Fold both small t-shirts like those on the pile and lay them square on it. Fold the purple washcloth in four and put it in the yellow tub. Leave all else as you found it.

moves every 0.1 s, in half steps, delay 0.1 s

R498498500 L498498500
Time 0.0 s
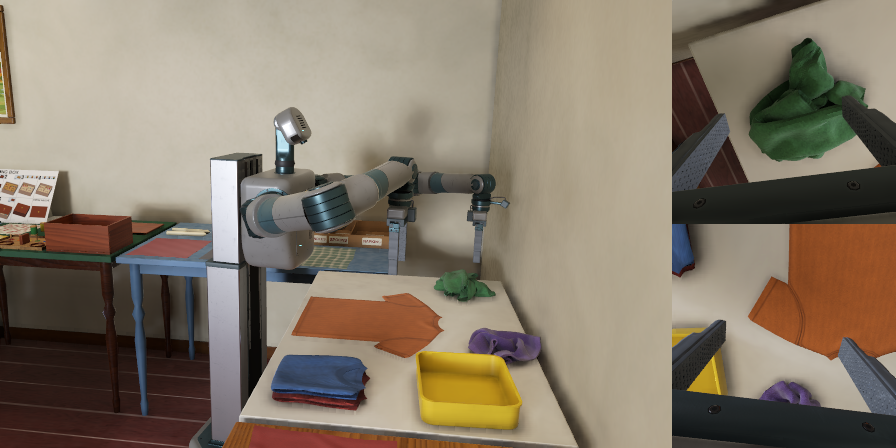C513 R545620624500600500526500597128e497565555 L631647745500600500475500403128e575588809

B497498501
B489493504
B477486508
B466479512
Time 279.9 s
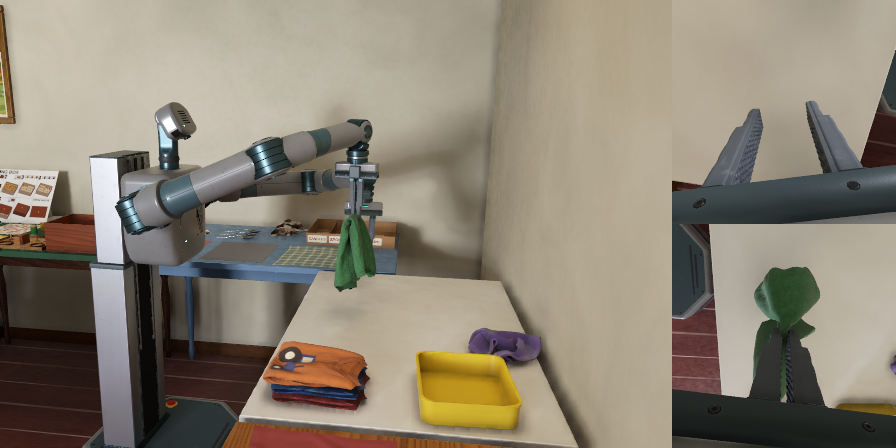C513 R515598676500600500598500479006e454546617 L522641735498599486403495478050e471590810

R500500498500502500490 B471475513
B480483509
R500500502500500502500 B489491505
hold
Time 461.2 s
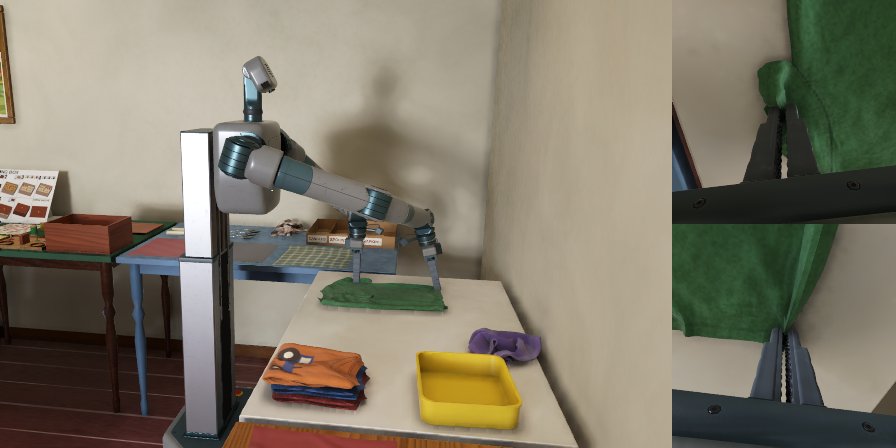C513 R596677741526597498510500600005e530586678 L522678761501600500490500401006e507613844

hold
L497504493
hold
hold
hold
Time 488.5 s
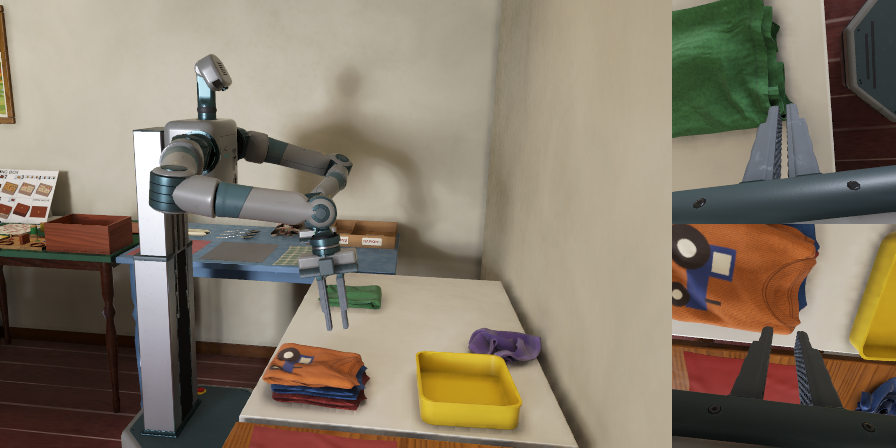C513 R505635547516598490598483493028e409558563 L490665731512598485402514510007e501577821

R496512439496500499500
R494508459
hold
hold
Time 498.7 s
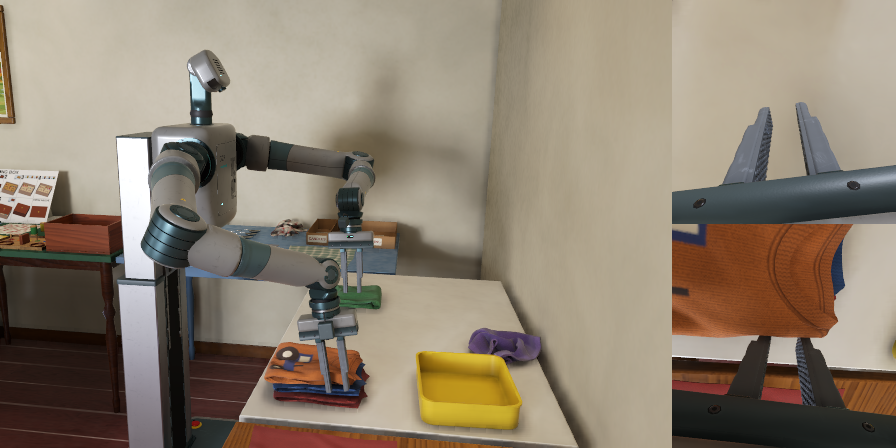C513 R505667539516598489598483492028e426570505 L515645637505598479401507510028e519565736

R496500524 B503491500
R494498523 B503491500
R495498521 B502492500
R495498519 B502493500
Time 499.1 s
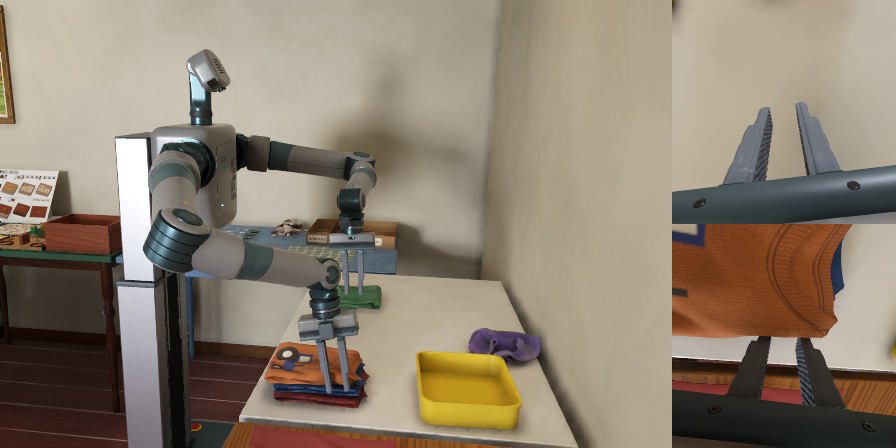C513 R506667539516598490598483492028e429571501 L516645633505598479401507510028e519565732

R495496517 B501494500
R496496515 B501494500
R498496514 B501496500
R496498512 B501497500
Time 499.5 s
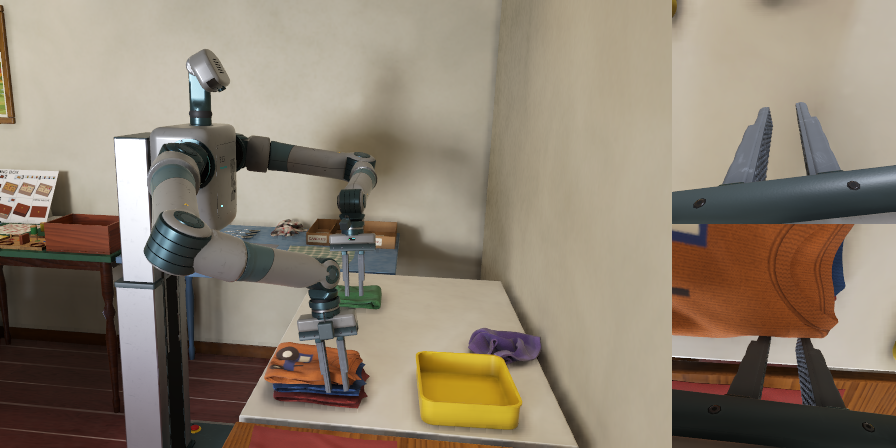C513 R505667539516598489598483492028e430572499 L516645631505598479401507510028e520565729

B501498500
hold
R497498504
hold
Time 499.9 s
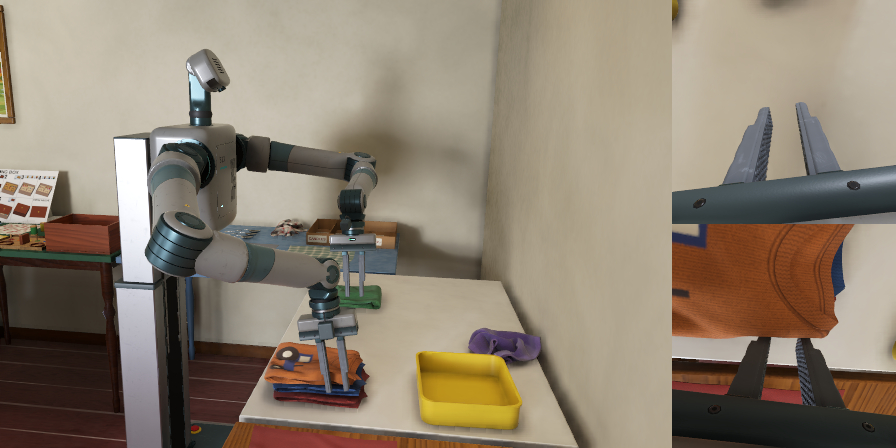C513 R505667539516598490598483492028e430572498 L516645630505598479401507510028e520565728

hold
L495504481502498500500
L492510458504498501500
L488522435508496503500
R498498500 L488532425510496504500
L485546419510494504500
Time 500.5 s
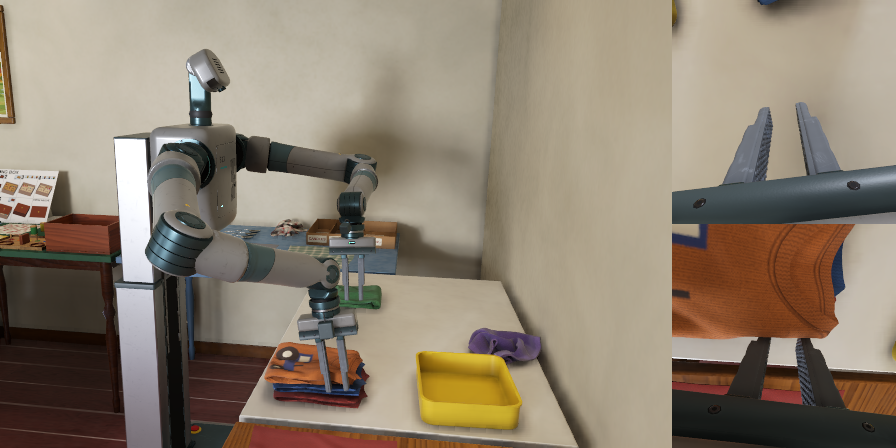C513 R505667539516598489598483492028e430572498 L516646624504598481401506509028e520567721

L483558418510494504500
L482570424510494504500
L483576430510494504500
L485580439510494504500e468546406
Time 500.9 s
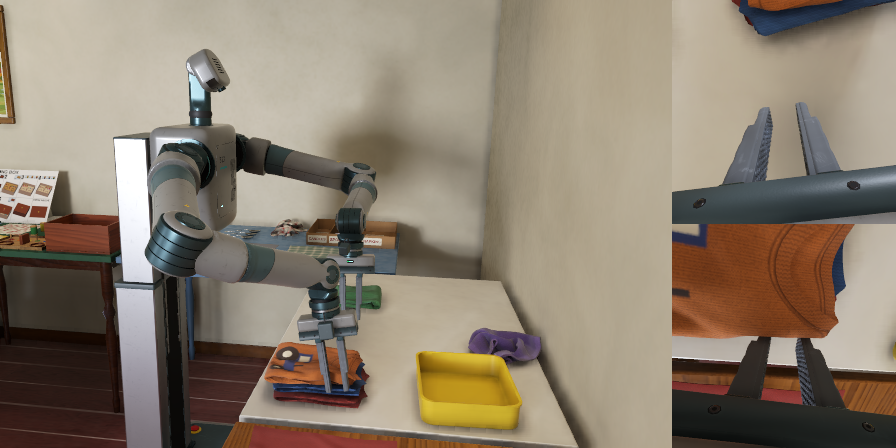C513 R505667539516598490598483492028e430572498 L513656610502599487400502506028e518573702

L488578447508494501500
L492572462508494501500
L492562472506496501500
L496540485
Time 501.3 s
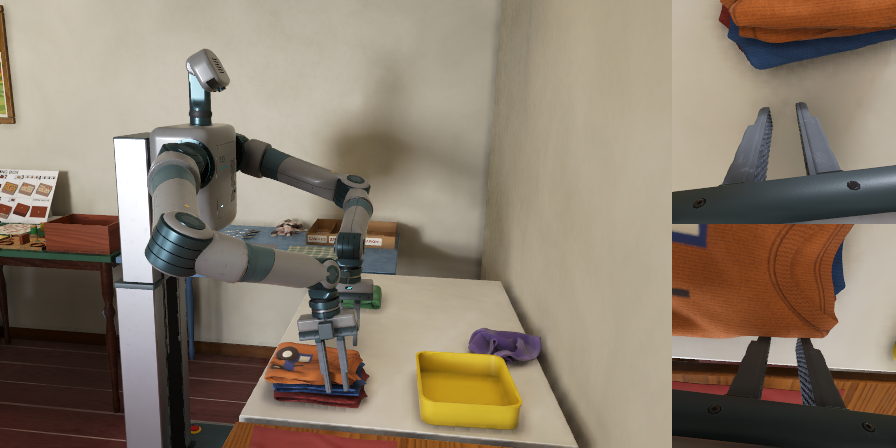C513 R505667539516598490598483492028e430572498 L511670600500600493400500503028e512581687

hold
hold
hold
L496500487488500500500
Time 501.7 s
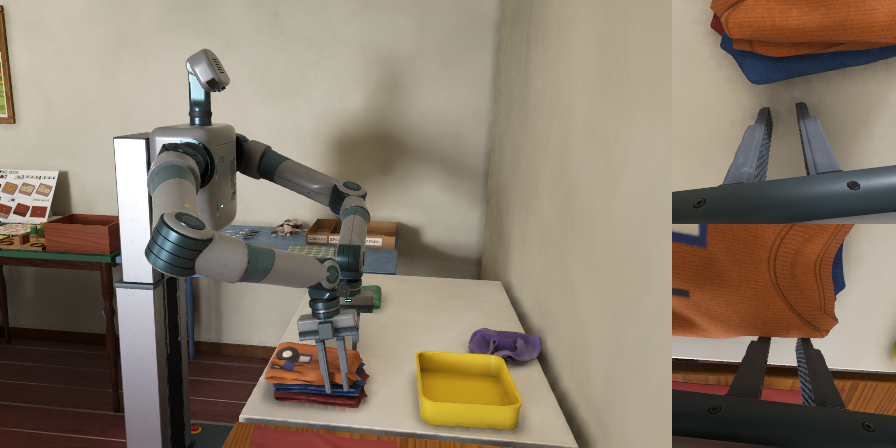C513 R505667539516598490598483492028e430572498 L511675598499600495400499502028e510584683

L494502473477502502500
L494504463467502503500
L496504461467502503500
L495502467475502502500
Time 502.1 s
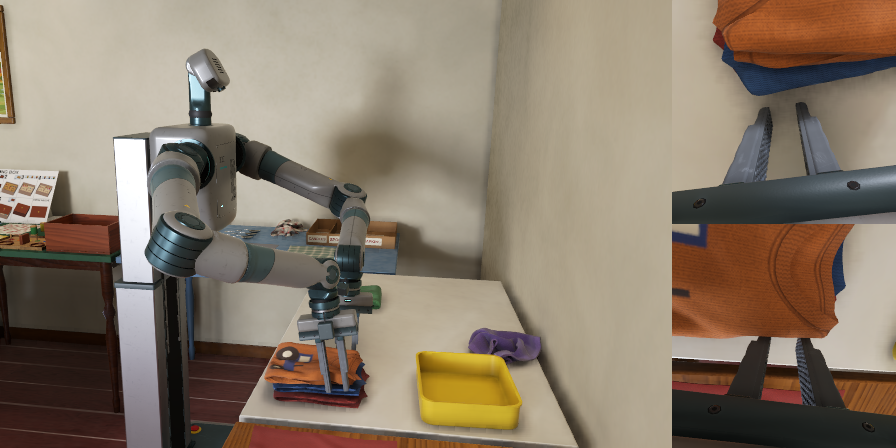C513 R505667539516598490598483492028e430572498 L510676594498599485400499503028e510587687

L496500475
L496498477
L494496475
L492496472
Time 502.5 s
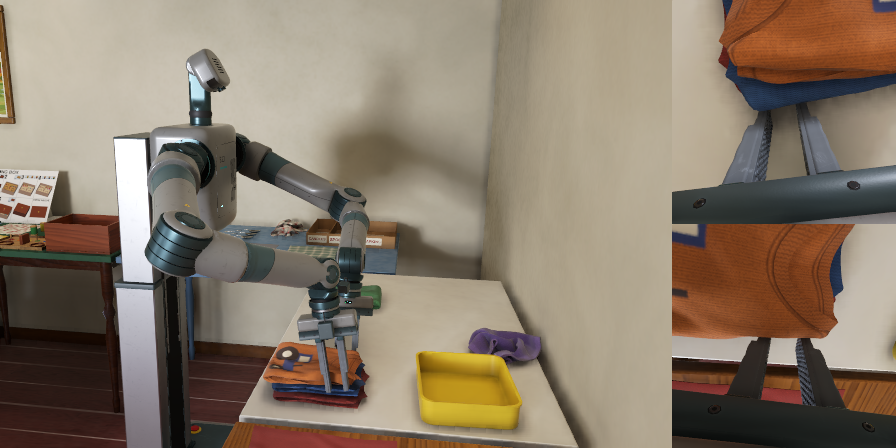C513 R505667539516598489598483492028e430572498 L510677589497597475400498503029e510590689

L492496472e491496468
L493496470
L493496470
hold
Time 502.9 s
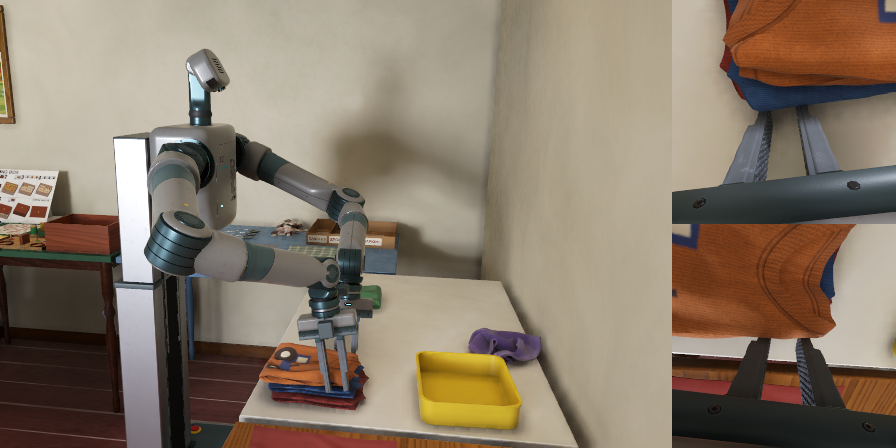C513 R505667538516598488598483492028e430572498 L510677586497597475400498504028e509589685

hold
hold
L494494489
hold
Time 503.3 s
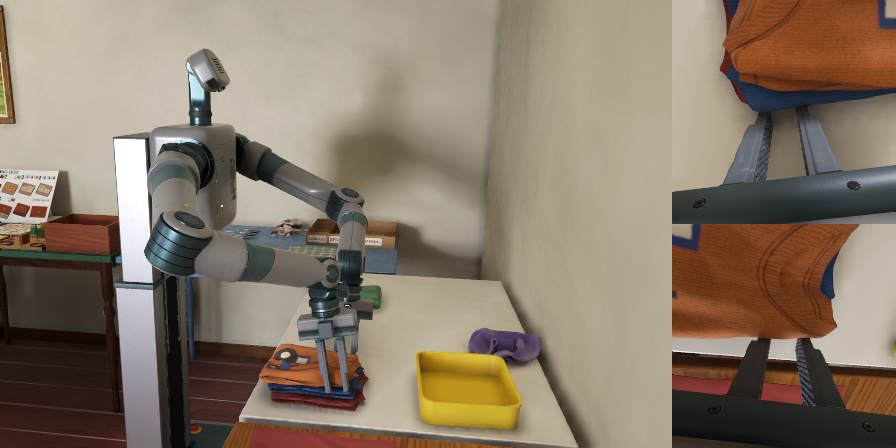C513 R505667538516598488598483492028e430572498 L510677584497597476400498504028e508589683

hold
hold
hold
hold
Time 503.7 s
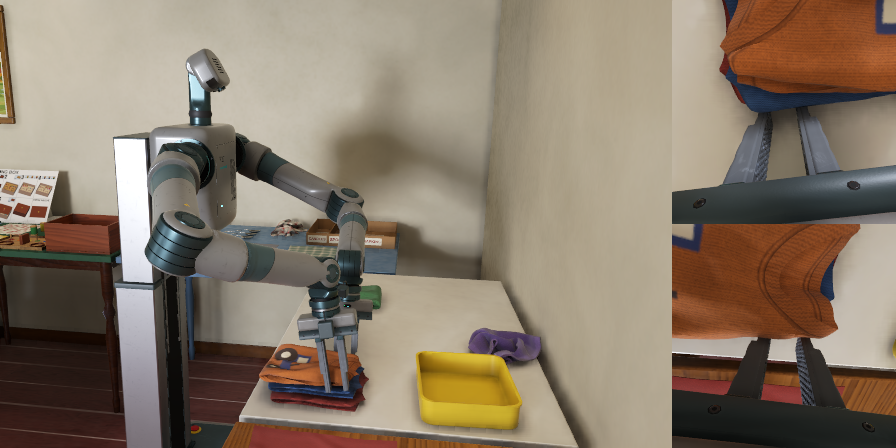C513 R505667538516598488598483492028e430572498 L509677584497597476400498504028e508589683

hold
hold
hold
hold
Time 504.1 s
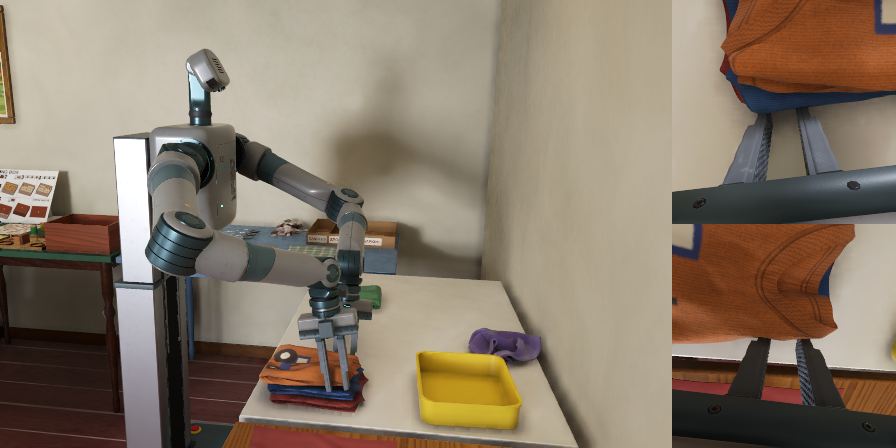C513 R505667539516598489598483492028e431572498 L509677583497597475400498504028e508590682

hold
hold
hold
hold
hold
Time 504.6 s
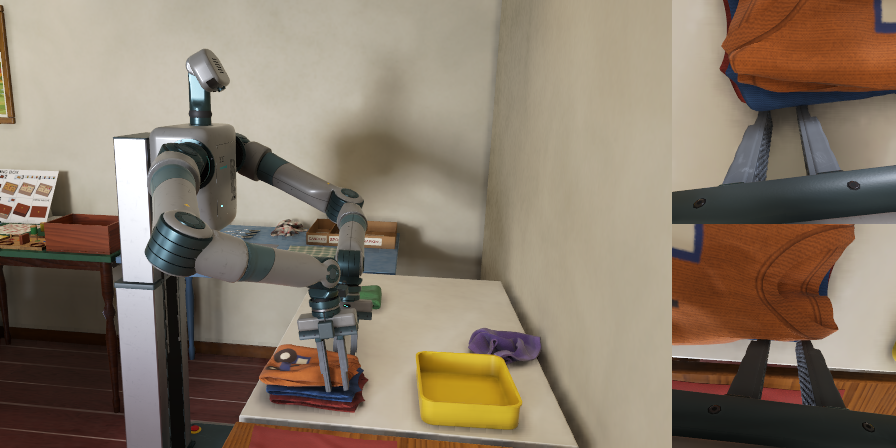C513 R505667539516598490598483492028e430572498 L509677583497597475400498504028e508590683

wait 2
R496486485502500500500 L500494522
R493468470504500501500 L501488543500502498500
R486442461506500501500 L503474567502502498500
R480422473508500501500 L501456573502504498500
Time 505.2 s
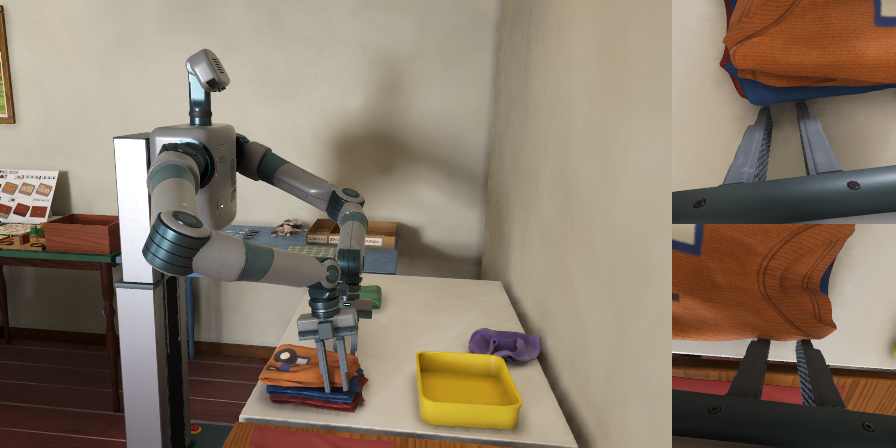C513 R505666537516598491598484491028e429570497 L509676585497597475400498504028e509589685

R477404490510500504500 L499436573502504498500
R479394507512500504500 L496420566504504499500e532442556
R480390523512500504500 L495408554504504499500
R482394536512500504500 L495402544504504501500
